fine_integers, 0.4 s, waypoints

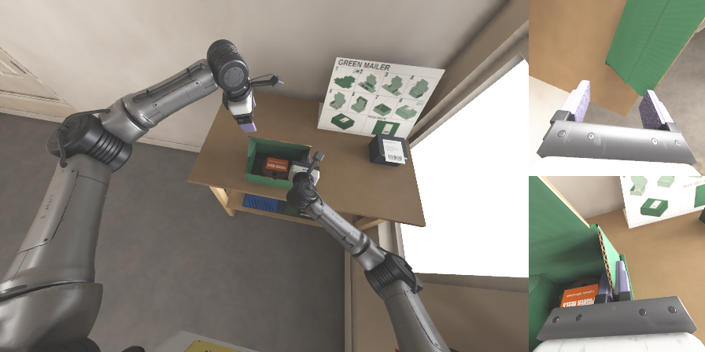R 602 -67 127, 95 -4 -30, -5 -100 -4, 2. L 614 140 293, 19 -15 -97, -96 -23 -16, 78. Base. Head 12 63. Camera 222 13 691, 45 9 -89, 20 -98 0
60180,-6719,12657,-25309,1050,-18566,244,61387,14026,29322,-24247,19516,-3856,7802,0,0,0,2015,10984

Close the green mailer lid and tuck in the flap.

60186,-6759,12584,-25406,1094,-18444,14,67108,6008,29322,-22298,20941,-2074,7802,61,-6,2,2017,10972
